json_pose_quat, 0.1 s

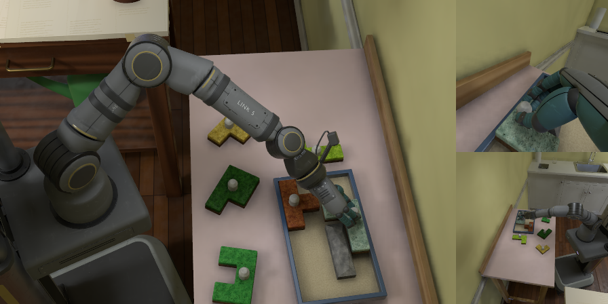R 555 -307 65, 57 -20 -80, -22 -97 9, 15, tips 14 25 104, 18 53 106, 4 52 105. Base. Camera 64 -725 1215, 24 49 -84, 89 -45 -1
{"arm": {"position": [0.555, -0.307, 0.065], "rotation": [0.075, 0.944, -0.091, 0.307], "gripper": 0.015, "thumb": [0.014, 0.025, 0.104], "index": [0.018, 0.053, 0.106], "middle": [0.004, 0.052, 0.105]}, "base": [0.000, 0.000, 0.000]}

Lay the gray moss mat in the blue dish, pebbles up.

{"arm": {"position": [0.554, -0.309, 0.058], "gripper": 0.000, "thumb": [0.014, 0.040, 0.100], "index": [0.017, 0.040, 0.102], "middle": [0.004, 0.049, 0.103]}}
